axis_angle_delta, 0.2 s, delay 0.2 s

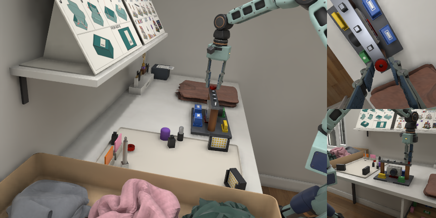R 574 -178 161, 1 0 -100, 98 21 1, 39. Base. Camera 81 995 530, 50 -78 -38, -82 -57 9

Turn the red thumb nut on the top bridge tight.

position: -0.1 -0.1 0.0; rotation: 0.00 0.00 1.00 46.1
base: 0.0 0.0 0.0
